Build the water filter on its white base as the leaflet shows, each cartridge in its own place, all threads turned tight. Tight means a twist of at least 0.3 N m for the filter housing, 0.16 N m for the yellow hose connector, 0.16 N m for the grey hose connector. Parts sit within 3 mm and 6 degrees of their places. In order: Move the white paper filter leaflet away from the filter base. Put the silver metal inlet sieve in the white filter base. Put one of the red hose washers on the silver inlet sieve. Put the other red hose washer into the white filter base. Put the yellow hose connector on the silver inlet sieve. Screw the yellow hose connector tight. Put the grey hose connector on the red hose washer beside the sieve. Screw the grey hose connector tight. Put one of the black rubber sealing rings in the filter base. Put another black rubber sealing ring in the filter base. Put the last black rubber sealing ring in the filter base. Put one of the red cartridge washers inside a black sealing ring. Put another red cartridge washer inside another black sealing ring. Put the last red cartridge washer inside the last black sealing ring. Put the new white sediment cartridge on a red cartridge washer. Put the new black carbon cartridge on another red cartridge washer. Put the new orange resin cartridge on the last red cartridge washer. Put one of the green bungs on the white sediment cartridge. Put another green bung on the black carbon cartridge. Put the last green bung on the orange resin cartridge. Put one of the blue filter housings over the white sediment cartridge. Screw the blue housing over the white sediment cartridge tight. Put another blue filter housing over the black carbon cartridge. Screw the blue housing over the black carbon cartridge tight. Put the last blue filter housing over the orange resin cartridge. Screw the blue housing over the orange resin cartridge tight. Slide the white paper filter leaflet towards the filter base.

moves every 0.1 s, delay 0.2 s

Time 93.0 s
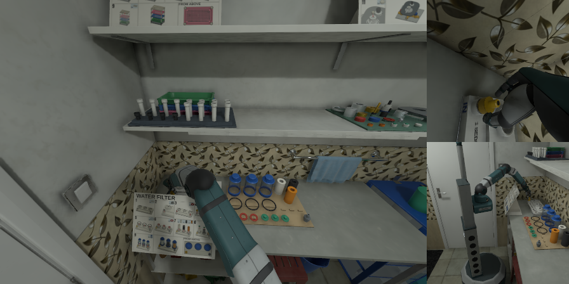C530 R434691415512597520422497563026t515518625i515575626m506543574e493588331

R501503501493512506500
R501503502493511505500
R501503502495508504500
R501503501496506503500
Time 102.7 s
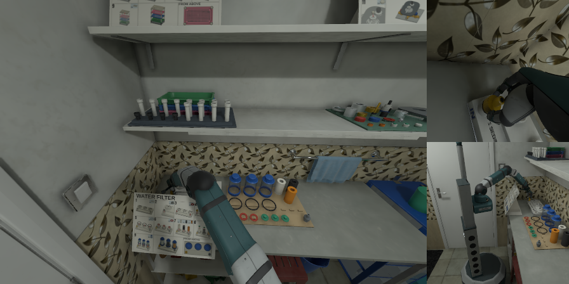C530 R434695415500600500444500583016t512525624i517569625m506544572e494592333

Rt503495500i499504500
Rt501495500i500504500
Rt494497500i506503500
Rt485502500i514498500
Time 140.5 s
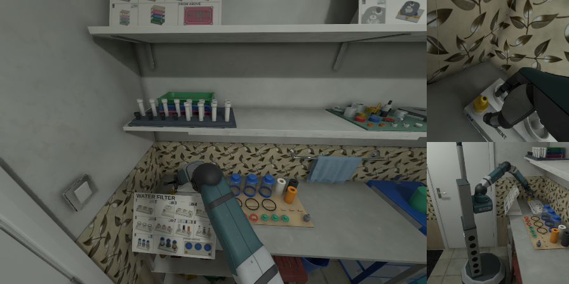C530 R442686414475597495479500598026t515518624i515575625m506544574e500580330

R553496491500506498500
R554497490500506498500
R554497490500506498500
R554497491499506498500
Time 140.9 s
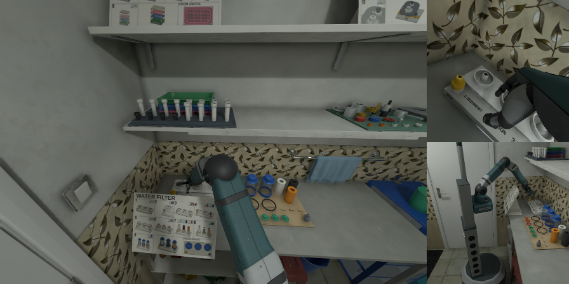C530 R464683410476597498487499599027t515518624i515575625m506544574e510570327

R554498491499506497500
R554498491500506497500
R554498490500507497500
R555499490500507498500
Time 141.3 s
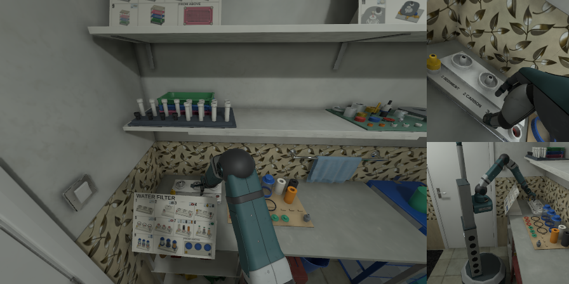C530 R487681406479598500497500600027t515518624i515575625m506544574e520563324

R555500490500507497500
R554499490499507497500
R555499490499508497500
R555500490500508497500
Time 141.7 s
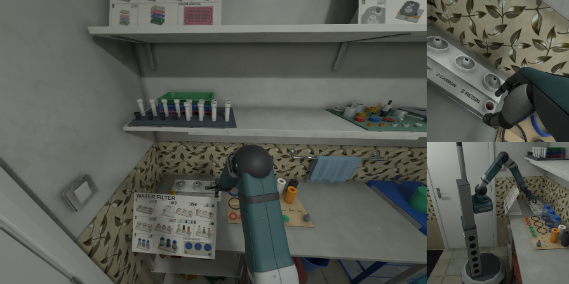C530 R510681402482598502507499600027t515518624i515575625m506544574e529559321

R555500490500508497500
R555500490499508497500
R555500489499508497500
R555500489499509497500
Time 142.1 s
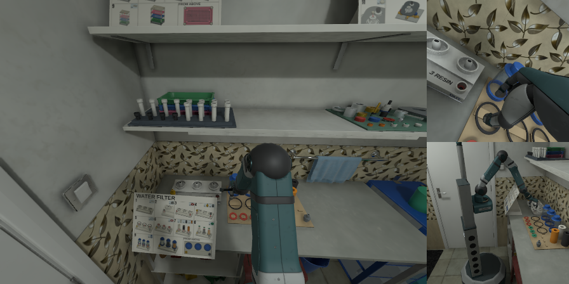C530 R533681397486599504519499598027t515518624i515575625m506544574e538556318

R556500489499509497500
R556500489499509497500
R555500489499509497500
R556500489499509497500
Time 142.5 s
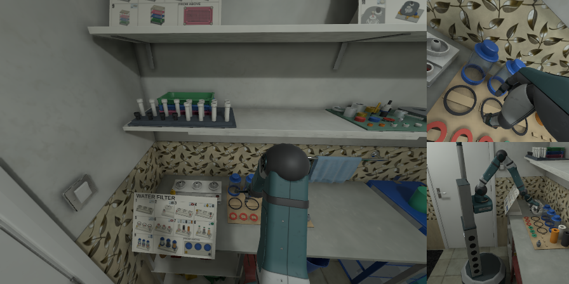C530 R556681393491599504532499595027t515518624i515575625m506544574e546555315

R556500489499509497500
R555501489499509497500
R555501489499509498500
R556501489498508498500
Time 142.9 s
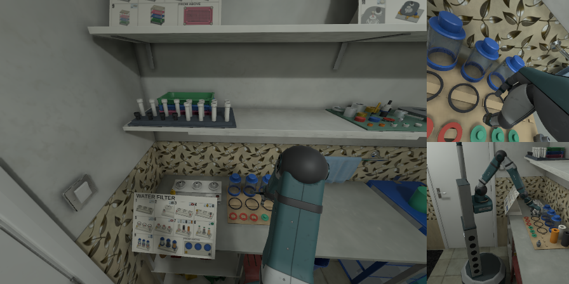C530 R579681388494600504544499590027t515518624i515575625m506544574e555555314

R555502488498508498500
R555501488499508498500
R555502488499509498500
R555502488499508498500
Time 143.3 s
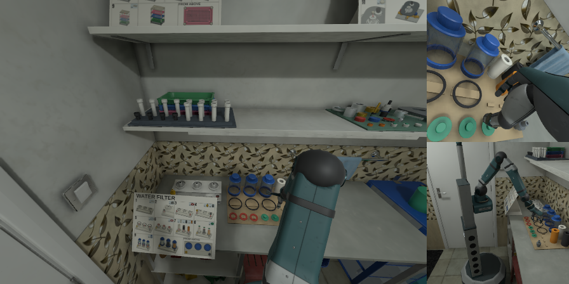C530 R602681384497600502555500583027t515518624i515575625m506544574e564558313

R554504488499508499500
R552505488499508499500
R545509489500507499500
R536512491500505499500
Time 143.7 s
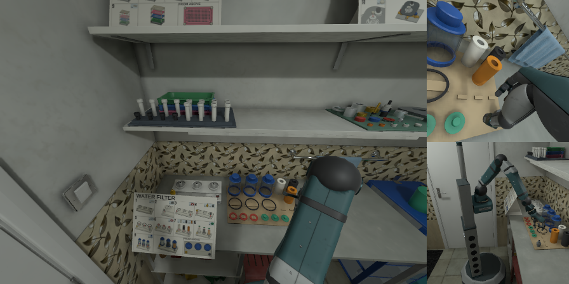C530 R625683379499600501565500576027t515518624i515575625m506544574e574562312

R524514494500503499500
R513514497
R506509498
R502503499500500500500
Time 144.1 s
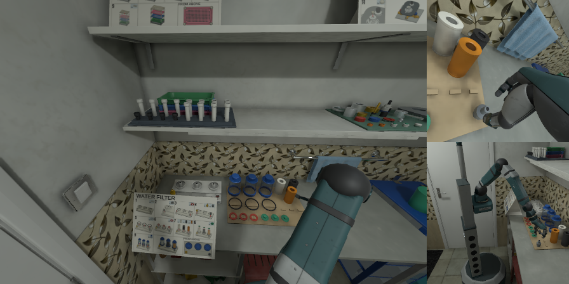C530 R640688376500600500571500570027t515518624i515575625m506544574e582568313

hold
hold
R500511500
R500522500
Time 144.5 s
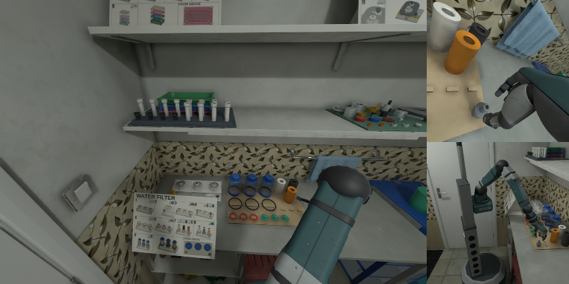C530 R642690376500600500572500570027t515518624i515575625m506544574e584570313

R500525500
R500522500
R499516499
R500511500
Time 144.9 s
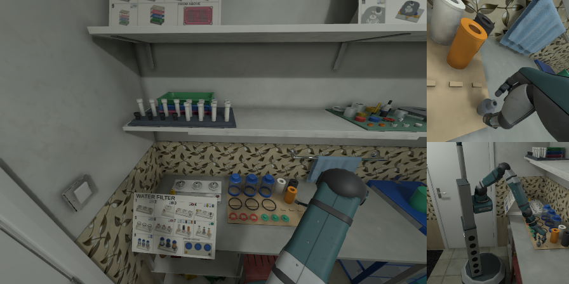C530 R642698376500600500572500570027t515518624i515575625m506544574e586574316

R500505500
hold
hold
R500500500t501506500i500495500
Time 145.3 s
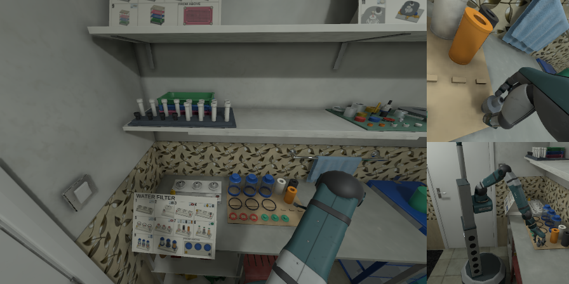C530 R642702376500600500572500570027t515518624i515575625m506544574e588578317

hold
Ri500495500
Rt500505500i500495500
Ri500495500
Rt500501499i500498499
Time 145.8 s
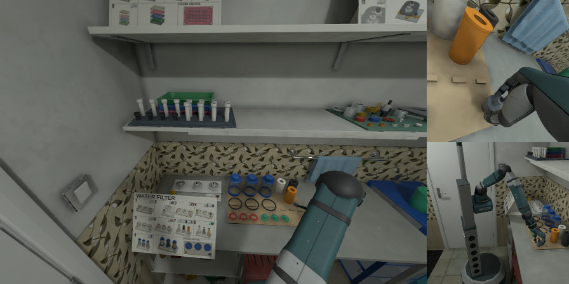C530 R642702376500600500572500570019t515523624i515571626m506544574e588578318

Rt500505498i500494498m500500499
Rt501509498i501491498m500500497
Rt501511498i501490498
Rm500500497
Ri501490498m500500497
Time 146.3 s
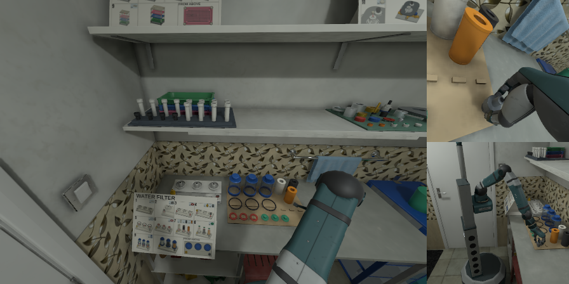C530 R642702376500600500572500570017t515524624i515569625m507544573e588578318

Rm500500497
Rm500500497
R500498500
R499491500t500510498m500500497
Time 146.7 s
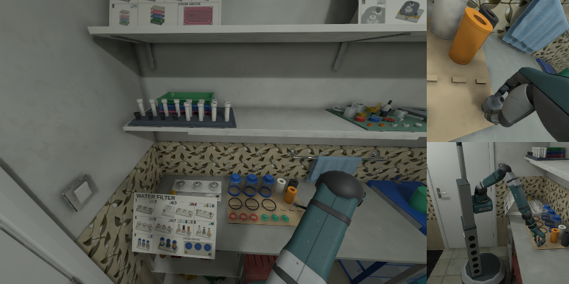C530 R642702376500600500572500570017t515525624i515568625m507544569e588578318

R498483500
R492479502500498500500m500500497
R483479505500497500500
R470482508500495500500
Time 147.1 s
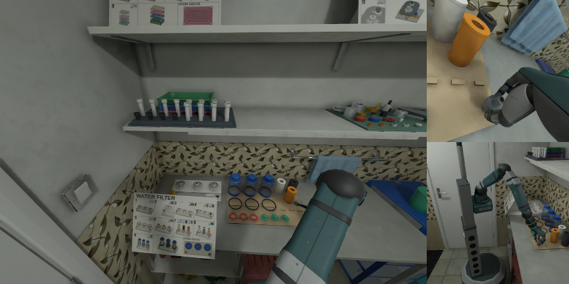C530 R642699376500600500572500570017t515525624i515568625m507544565e587575316

R460485511500493500500m500501499
R453488514500491500500
R449491515500490500500
R448493515500490501500
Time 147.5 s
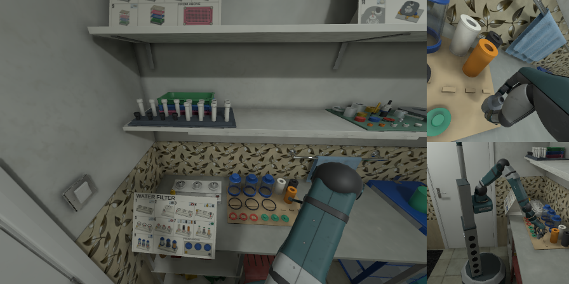C530 R630691379500600500566500575017t515525624i515568625m507544563e579568315

R447493515500490501500
R447493515500489501500
R447494515500489500500
R447495516500489501500
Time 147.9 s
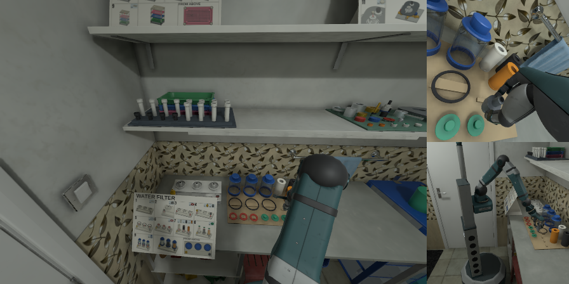C530 R608687385501600500554499584017t515525624i515568625m507545563e568562316

R446495516500489501500
R446495515500488501500
R446495515500488500500
R446495516500488500500
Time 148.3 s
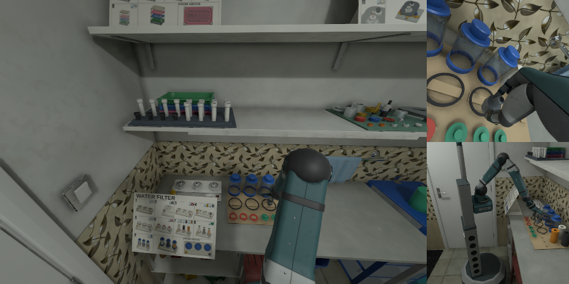C530 R586685391500600500539500592017t515525624i515568625m507545563e559559318

R446495515500489501500
R446495515500489501500
R446496515500489500500
R446497515500488500500
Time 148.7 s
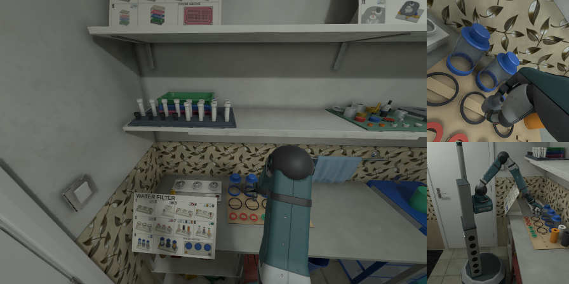C530 R564683397501600500522500598017t515525624i515568625m507545563e549558319

R446497515500489500500
R445497515500489501500
R446498514500490501500
R448499514500490501500
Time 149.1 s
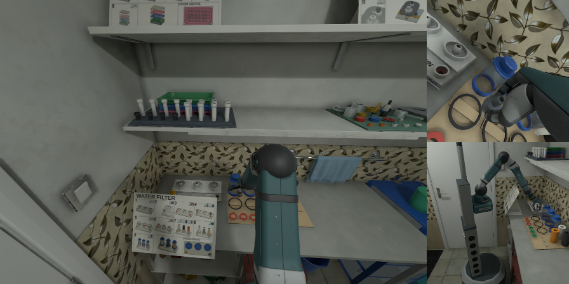C530 R541681403501600500505500600017t515525624i515568625m507545563e540558321

R451501513500491500500
R460506510500492500500
R469510507501494500500
R480513504501497501500
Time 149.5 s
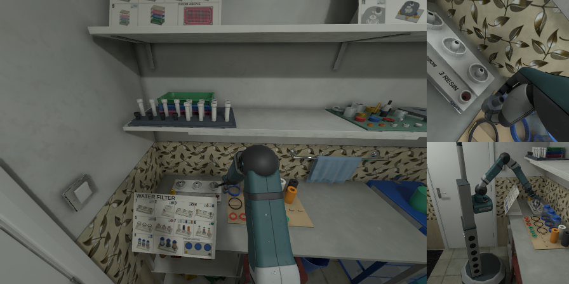C530 R520681409500600499490501599017t515525624i515568625m507545563e532561324

R490514502500499501500
R496509501
hold
hold
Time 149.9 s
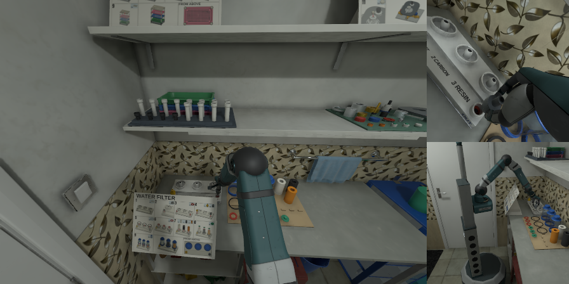C530 R511686411500600500484500599017t515525624i515568625m507545563e528565328

hold
R499506501
R499512501
R499513501
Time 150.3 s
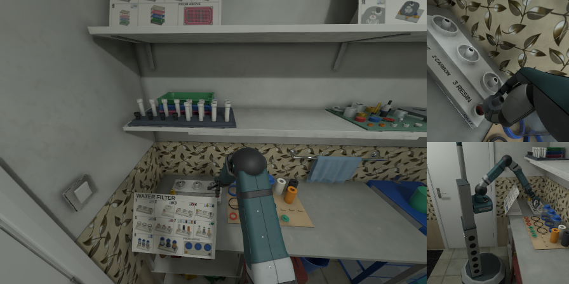C530 R510687411500600500484500599017t515525624i515568625m507545563e528566329

R500512500
R500510499
R500508499
R500506500
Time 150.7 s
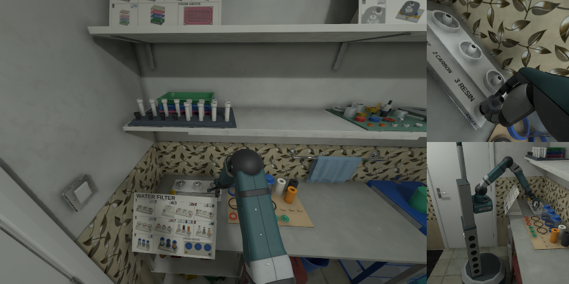C530 R510692412500600500484500599017t515525624i515568625m507545563e527569331

R501505500
hold
hold
R500500500
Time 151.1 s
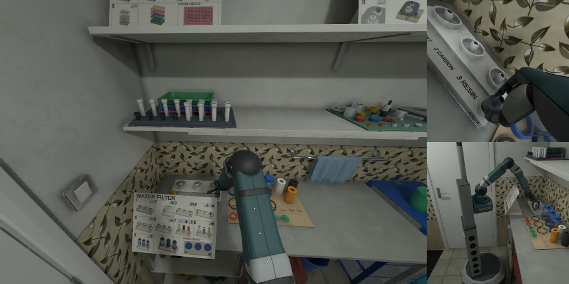C530 R510695412500600500484500599017t515525624i515568625m507545563e527571333

hold
Rt501506499i501494499m500500501
Rt500499500i500501500m500500502
Rt499495500i500505500
Rt495496500i505504500m500500502
Rt488500500i511500500m500500502
Rt483506500i516494500m500500503
Rt485509500i515492500
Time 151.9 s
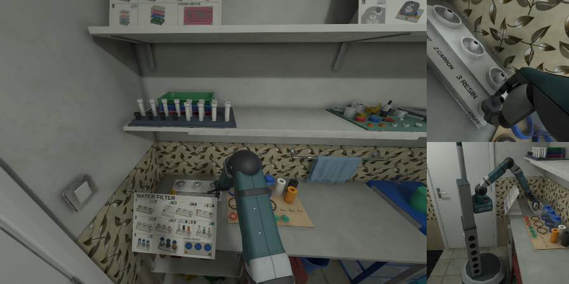C530 R510695412500600500484500599023t513521624i516572625m507545565e527571333

Rt492509500i507492500
Rt501509500i499492499
Rt507510499i495491498m500500501
Rt508506500i495493499
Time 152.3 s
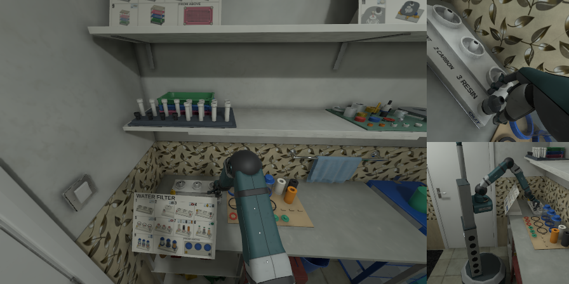C530 R510695412500600500484500599012t495528625i534565626m507545568e527571333

Rt507504500
Rt508503500i495495499
Rt509503500i494496498
Rt510502499i492497498m500500501
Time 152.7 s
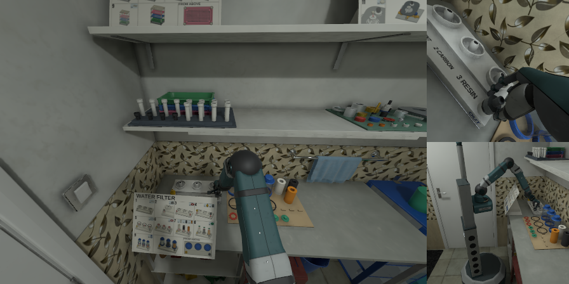C530 R510695412500600500484500599006t498532624i531561626m507545569e527571333

Rt512503499i492497498
Rt512504499i492496498
Rt512506499i493495498
Rt511507498i494494498
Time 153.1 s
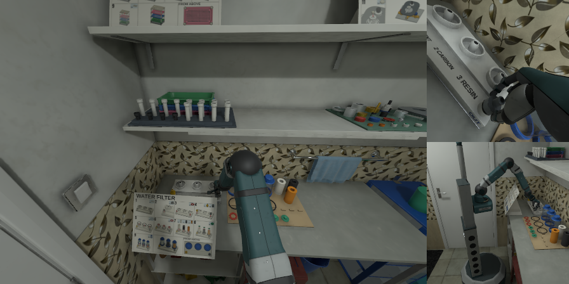C530 R510695412500600500484500599013t504527624i524566626m507545569e527571333

Rt506500500i495501500
Rt504498500i498503500
Rt502496500i499505500
R500500500t499497499i502503499
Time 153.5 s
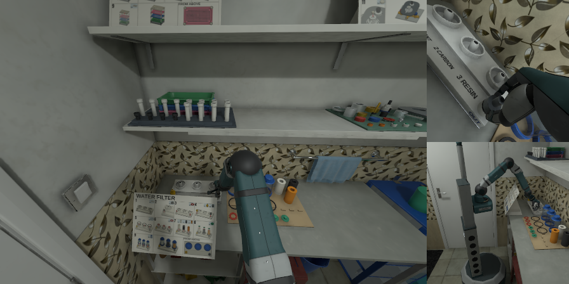C530 R510695411500600500484500599018t513524625i516569626m507545570e527571333

Rt492499500i509501500
Rt485504500i515496500
Rt483508500i516492500
Rt489509500i510491500
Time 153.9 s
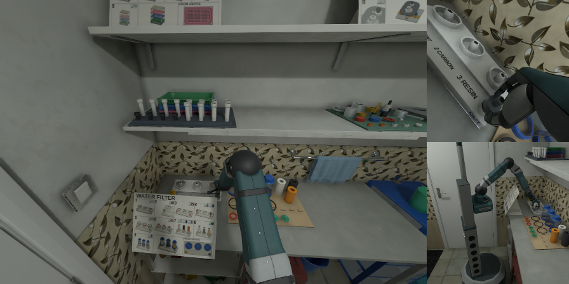C530 R510695412500600500484500599023t512521624i518573625m507545570e527571333

Rt497509499i502492499
Rt505510500i496491499
Rt507509499i494491498
Rt507505500i495494499
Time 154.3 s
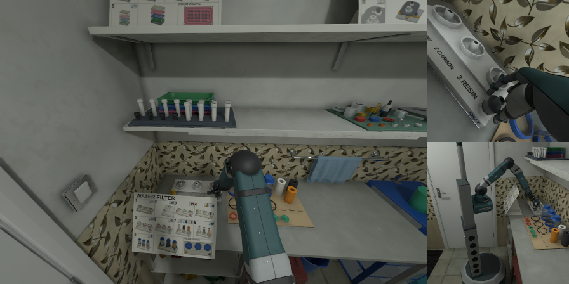C530 R510695412500600500484500599009t496529625i534563625m507545570e527571333

Rt507503500i495495499
Rt509503500i495496499
Rt510503499i493497498
Rt511503499i492497498
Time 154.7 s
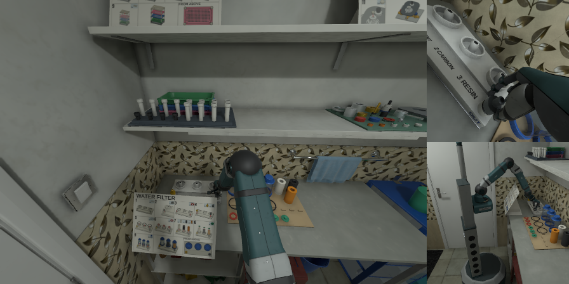C530 R510695412500600500484500599007t498532624i530562626m507545570e527571333

Rt512504499i492496498
Rt513505499i493495498
Rt512507498i494494498
Rt510508498i496493498
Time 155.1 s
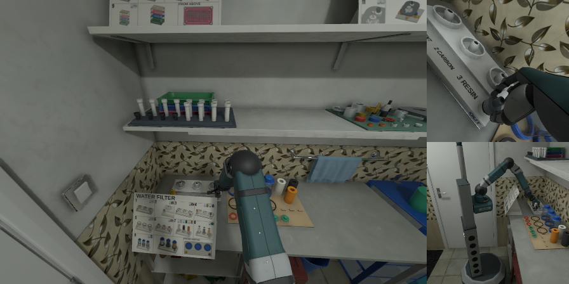C530 R510695412500600500484500599014t505526624i523566626m507545570e527571333

Rt505499500i497502500
Rt503496500i499505500
Rt501496500
Rt495498500i506502500
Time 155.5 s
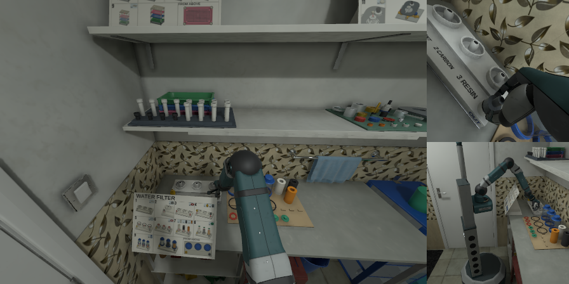C530 R510695411500600500484500599018t513524624i515569625m507545570e527571333

Rt487502500i512498500
Rt483507500i516493500
Rt485509500i513492500
Rt494509499i506492499
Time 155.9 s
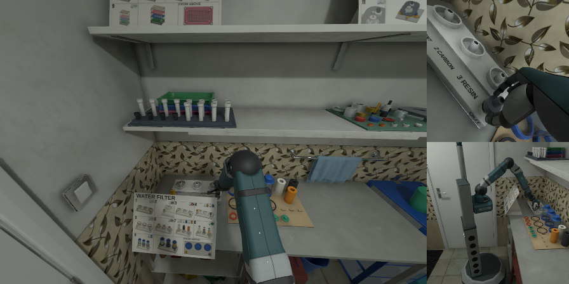C530 R510695412500600500484500599023t508521625i522572626m507545570e527571333

Rt503510499i499491499
Rt507510499i494491498
Rt508505500
Ri495495499
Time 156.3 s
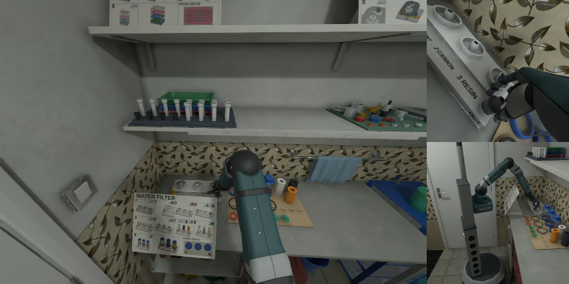C530 R510695412500600500484500599007t496532624i533562625m507545570e527571333

Rt508503500i495496498
Rt510503500i494496499
Rt511503499i493497498
Rt512503499i492496498
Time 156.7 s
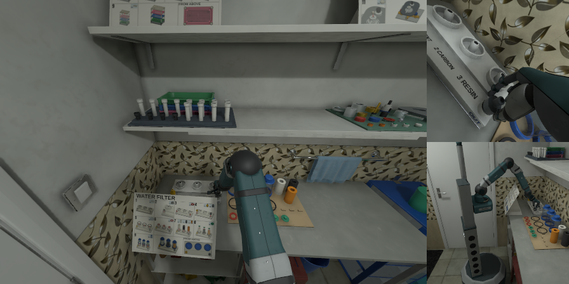C530 R510695412500600500484500599008t499531624i530562625m507545570e527571333

Rt512505499i492496498
Rt512506498i493494498
Rt510507498i494493498
Rt506499500i496501500
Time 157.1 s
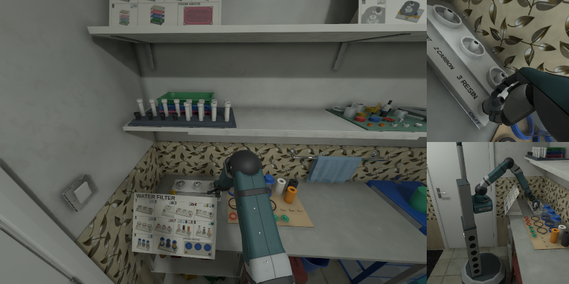C530 R510695412500600500484500599015t507526624i521567626m507545570e527571333

Rt503497500i498503500
Rt502496500i500505500
Rt497497500i503503500
Rt490500500i510500500
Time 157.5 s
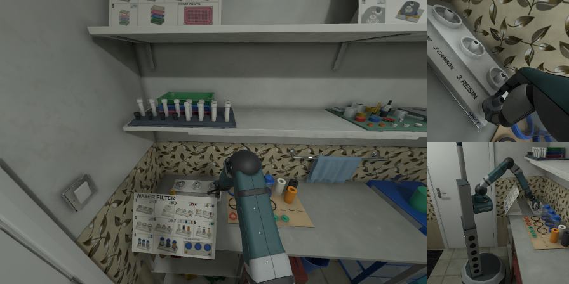C530 R510695412500600500484500599019t514523624i515570625m507545570e527571333

Rt484505500i516495500
Rt484509500i516492500
Rt491509500i509492500
Rt499509499i500492499
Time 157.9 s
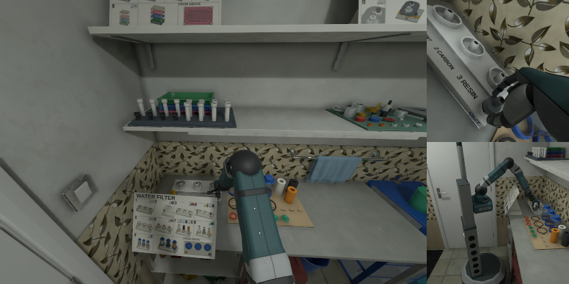C530 R510695412500600500484500599021t505522625i525571626m507545570e527571333

Rt506510499i495491498
Rt507509499i494491498
Rt507504500i496495499
R500500500t507503500i495496499
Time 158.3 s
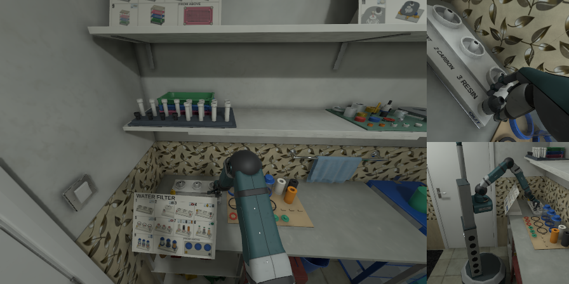C530 R510695412500600500484500599006t497532624i532561625m507545570e527571333

Rt509503500i494496498
Rt510503499i493497498
Rt512503499i493497498
Rt512504499i492496498
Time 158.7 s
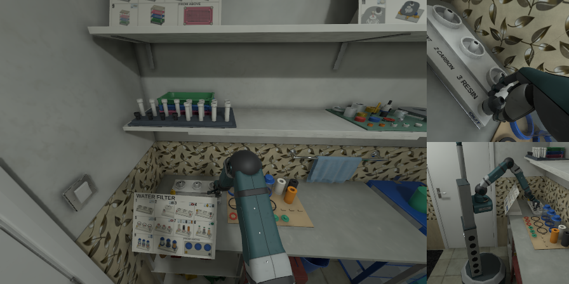C530 R510695412500600500484500599008t500530624i529563625m507545570e527571333

Rt512505499i492495499
Rt511507498i493494498
Rt509508498
Rt505498500i498502500
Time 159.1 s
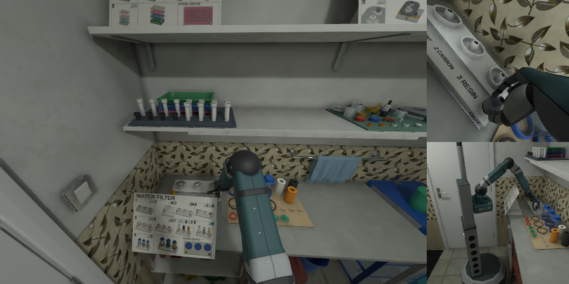C530 R510695412500600500484500599016t508525624i520567625m507545570e527571333

Rt503496500i500505500
Rt500496500i501505500
Rt493499500i507502500
Rt486503500i514497500
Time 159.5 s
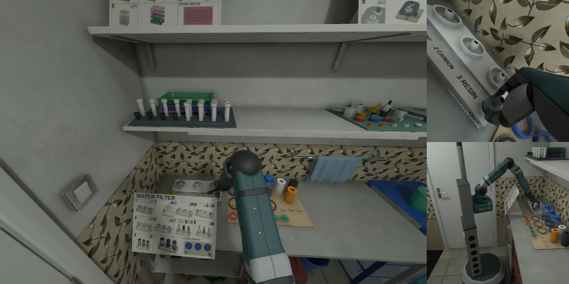C530 R510695412500600500484500599020t514522624i515570625m507545570e527571333

Rt483508500i516492500
Rt488509500i512491500
Rt496509500i504492500
Rt503509500i497491499
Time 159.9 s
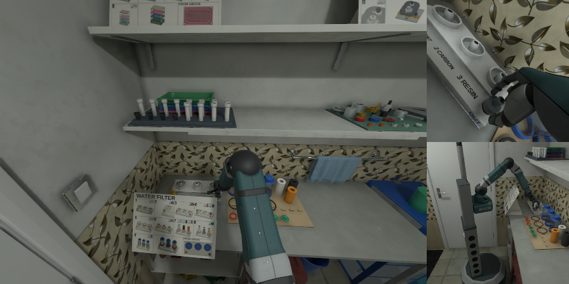C530 R510695412500600500484500599019t501523625i529569626m507545570e527571333

Rt507509499i494491498
Rt507505500i495494499
Rt507504500
Rt508503499i495496498
